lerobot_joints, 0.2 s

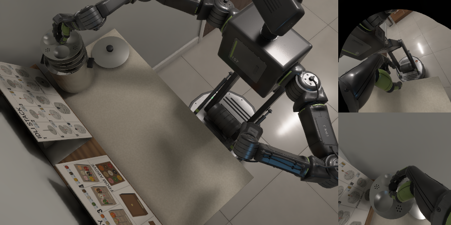R joints 110 54 -92 70 -131 96 -62, 603 -526 357, 53 -9 -85, -17 -98 0, 22, tips 14 28 124, 25 64 126, 5 65 125, -10 43 56, -22 42 51. L joints 100 57 -85 113 136 -108 -98, 302 228 248, 2 0 -100, 96 27 2, 29, tips 15 -16 124, 15 -77 126, 6 -43 74, -10 -40 66, -22 -39 59. Torso joints 419. Base. Camera 761 267 1349, -26 -27 -93, -76 65 2
{"right_j1.pos": 110.1, "right_j2.pos": 54.0, "right_j3.pos": -91.8, "right_j4.pos": 70.3, "right_j5.pos": -130.8, "right_j6.pos": 95.8, "right_j7.pos": -61.9, "right_grip.pos": 22, "right_thumb_x.pos": 14.2, "right_thumb_y.pos": 27.8, "right_thumb_z.pos": 124.0, "right_index_x.pos": 24.8, "right_index_y.pos": 63.8, "right_index_z.pos": 125.7, "right_middle_x.pos": 4.8, "right_middle_y.pos": 65.0, "right_middle_z.pos": 125.4, "right_ring_x.pos": -9.9, "right_ring_y.pos": 43.2, "right_ring_z.pos": 56.0, "right_little_x.pos": -21.9, "right_little_y.pos": 41.8, "right_little_z.pos": 51.0, "left_j1.pos": 99.7, "left_j2.pos": 57.2, "left_j3.pos": -84.6, "left_j4.pos": 113.2, "left_j5.pos": 136.2, "left_j6.pos": -107.7, "left_j7.pos": -98.2, "left_grip.pos": 30, "left_thumb_x.pos": 14.9, "left_thumb_y.pos": -16.5, "left_thumb_z.pos": 124.5, "left_index_x.pos": 14.8, "left_index_y.pos": -77.4, "left_index_z.pos": 125.6, "left_middle_x.pos": 6.3, "left_middle_y.pos": -43.2, "left_middle_z.pos": 73.8, "left_ring_x.pos": -10.1, "left_ring_y.pos": -40.0, "left_ring_z.pos": 65.9, "left_little_x.pos": -21.6, "left_little_y.pos": -38.9, "left_little_z.pos": 59.4, "t1.pos": 419.0, "forward.pos": 0.0, "left.pos": 0.0, "turn_left.pos": 0.0}

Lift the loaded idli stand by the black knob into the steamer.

{"right_j1.pos": 109.5, "right_j2.pos": 50.5, "right_j3.pos": -92.5, "right_j4.pos": 57.6, "right_j5.pos": -133.2, "right_j6.pos": 92.3, "right_j7.pos": -64.0, "right_grip.pos": 7, "right_thumb_x.pos": 18.4, "right_thumb_y.pos": 60.2, "right_thumb_z.pos": 111.3, "right_index_x.pos": 21.6, "right_index_y.pos": 47.1, "right_index_z.pos": 119.5, "right_middle_x.pos": 5.2, "right_middle_y.pos": 47.9, "right_middle_z.pos": 117.4, "right_ring_x.pos": -10.0, "right_ring_y.pos": 43.0, "right_ring_z.pos": 55.9, "right_little_x.pos": -21.5, "right_little_y.pos": 41.8, "right_little_z.pos": 50.9, "left_j1.pos": 99.6, "left_j2.pos": 57.4, "left_j3.pos": -84.6, "left_j4.pos": 113.3, "left_j5.pos": 136.1, "left_j6.pos": -107.7, "left_j7.pos": -98.3, "left_grip.pos": 30, "left_thumb_x.pos": 14.7, "left_thumb_y.pos": -16.3, "left_thumb_z.pos": 124.5, "left_index_x.pos": 14.9, "left_index_y.pos": -77.3, "left_index_z.pos": 125.6, "left_middle_x.pos": 6.3, "left_middle_y.pos": -43.1, "left_middle_z.pos": 73.8, "left_ring_x.pos": -10.1, "left_ring_y.pos": -40.0, "left_ring_z.pos": 65.7, "left_little_x.pos": -21.2, "left_little_y.pos": -39.4, "left_little_z.pos": 59.1, "t1.pos": 419.1, "forward.pos": 0.0, "left.pos": -0.1, "turn_left.pos": 0.0}
